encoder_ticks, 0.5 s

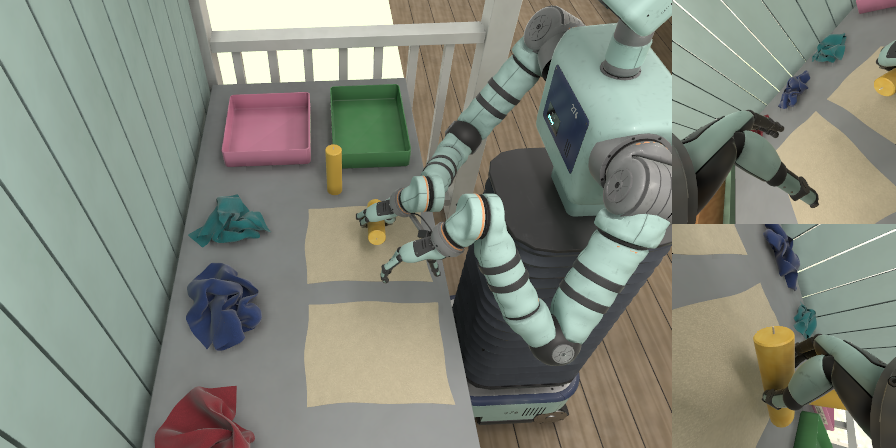R joints 37 -1 -48 89 31 -134 94, 444 -12 79, -2 -41 -91, 100 -4 0, 36, tips 13 15 105, 18 64 105, 4 65 105. L joints 21 28 -5 137 81 -145 87, 404 236 216, 0 0 -100, -100 0 0, 81, tips 13 10 103, 18 -89 104, 3 -90 105. Torso joints 308. Base. Camera 558 822 1067, -1 -65 -76, -100 4 -2
2473,2040,1499,3056,2396,520,3117,36,13,15,105,18,64,105,4,65,105,2291,2369,1994,3602,2967,399,3036,81,13,10,103,18,-89,104,3,-90,105,308,0,0,2048

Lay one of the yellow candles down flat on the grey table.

2526,2032,1411,2944,2421,548,3162,21,13,25,103,18,59,104,4,60,104,2290,2369,1994,3603,2966,400,3035,81,13,10,103,18,-89,104,3,-90,105,308,0,0,2048
